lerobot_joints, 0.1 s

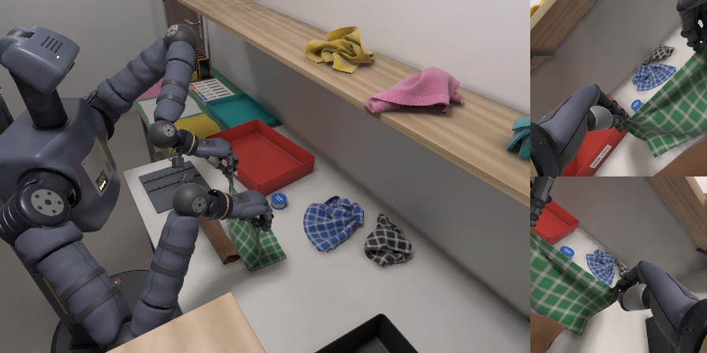R joints 41 36 -21 127 44 -87 20, 529 -158 966, 31 10 -95, 84 44 32, 0, tips 18 48 121, 18 58 126, 4 49 123, -13 48 121, -27 50 109. L joints 126 14 -113 129 63 -91 124, 460 39 971, 31 11 -94, -93 -15 -33, 0, tips 13 -43 125, 24 -46 124, 6 -51 127, -10 -43 56, -22 -42 51. Torso joints 586. Base. Camera 488 -759 1588, 7 78 -62, 100 -8 1
{"right_j1.pos": 41.4, "right_j2.pos": 36.0, "right_j3.pos": -21.1, "right_j4.pos": 127.3, "right_j5.pos": 44.1, "right_j6.pos": -87.3, "right_j7.pos": 19.7, "right_grip.pos": 0, "right_thumb_x.pos": 17.6, "right_thumb_y.pos": 47.8, "right_thumb_z.pos": 121.4, "right_index_x.pos": 18.5, "right_index_y.pos": 58.1, "right_index_z.pos": 126.2, "right_middle_x.pos": 4.2, "right_middle_y.pos": 49.3, "right_middle_z.pos": 123.4, "right_ring_x.pos": -12.8, "right_ring_y.pos": 48.3, "right_ring_z.pos": 121.5, "right_little_x.pos": -27.3, "right_little_y.pos": 50.1, "right_little_z.pos": 109.3, "left_j1.pos": 126.2, "left_j2.pos": 13.9, "left_j3.pos": -112.9, "left_j4.pos": 129.3, "left_j5.pos": 63.0, "left_j6.pos": -90.9, "left_j7.pos": 124.4, "left_grip.pos": 0, "left_thumb_x.pos": 12.9, "left_thumb_y.pos": -42.9, "left_thumb_z.pos": 125.3, "left_index_x.pos": 24.2, "left_index_y.pos": -45.8, "left_index_z.pos": 124.2, "left_middle_x.pos": 5.9, "left_middle_y.pos": -50.6, "left_middle_z.pos": 126.5, "left_ring_x.pos": -10.4, "left_ring_y.pos": -42.8, "left_ring_z.pos": 55.9, "left_little_x.pos": -22.0, "left_little_y.pos": -42.1, "left_little_z.pos": 50.9, "t1.pos": 585.8, "forward.pos": 0.0, "left.pos": 0.0, "turn_left.pos": 0.0}

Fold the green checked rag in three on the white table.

{"right_j1.pos": 40.6, "right_j2.pos": 34.9, "right_j3.pos": -22.6, "right_j4.pos": 125.2, "right_j5.pos": 41.8, "right_j6.pos": -85.0, "right_j7.pos": 19.1, "right_grip.pos": 0, "right_thumb_x.pos": 19.4, "right_thumb_y.pos": 71.8, "right_thumb_z.pos": 107.7, "right_index_x.pos": 19.9, "right_index_y.pos": 35.9, "right_index_z.pos": 116.6, "right_middle_x.pos": 4.7, "right_middle_y.pos": 43.9, "right_middle_z.pos": 120.5, "right_ring_x.pos": -12.8, "right_ring_y.pos": 48.7, "right_ring_z.pos": 121.5, "right_little_x.pos": -27.2, "right_little_y.pos": 50.6, "right_little_z.pos": 109.3, "left_j1.pos": 124.5, "left_j2.pos": 15.7, "left_j3.pos": -115.1, "left_j4.pos": 128.5, "left_j5.pos": 59.3, "left_j6.pos": -88.6, "left_j7.pos": 123.0, "left_grip.pos": 0, "left_thumb_x.pos": 19.7, "left_thumb_y.pos": -82.0, "left_thumb_z.pos": 105.6, "left_index_x.pos": 17.1, "left_index_y.pos": -30.3, "left_index_z.pos": 116.4, "left_middle_x.pos": 3.5, "left_middle_y.pos": -31.8, "left_middle_z.pos": 114.3, "left_ring_x.pos": -10.6, "left_ring_y.pos": -43.1, "left_ring_z.pos": 55.6, "left_little_x.pos": -21.4, "left_little_y.pos": -41.7, "left_little_z.pos": 50.3, "t1.pos": 585.8, "forward.pos": 0.0, "left.pos": 0.0, "turn_left.pos": 0.0}
